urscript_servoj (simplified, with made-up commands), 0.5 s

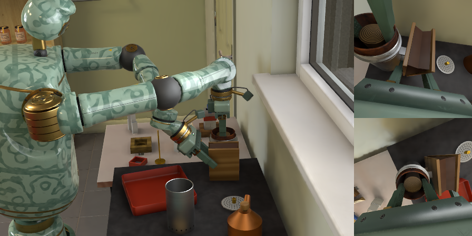R joints 105 3 -103 47 -110 101 -148, 630 -54 135, 0 -2 -100, -33 -94 1, 46. L joints 103 -5 -116 85 -155 67 -103, 571 -120 79, 66 -24 -71, -34 -94 -1, 44. Torso joints 257. Base. Camera 90 -1549 885, 23 89 -40, 96 -27 -5
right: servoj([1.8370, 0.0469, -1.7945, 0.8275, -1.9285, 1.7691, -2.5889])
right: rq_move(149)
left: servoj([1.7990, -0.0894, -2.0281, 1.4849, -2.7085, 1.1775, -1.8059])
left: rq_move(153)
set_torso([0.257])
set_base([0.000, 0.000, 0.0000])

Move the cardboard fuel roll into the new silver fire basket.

right: servoj([1.8334, 0.0401, -1.7956, 0.8136, -1.9280, 1.7680, -2.5952])
right: rq_move(156)
left: servoj([1.8005, -0.0877, -2.0271, 1.4882, -2.7073, 1.1776, -1.8058])
left: rq_move(176)
set_base([0.000, 0.000, -0.0001])
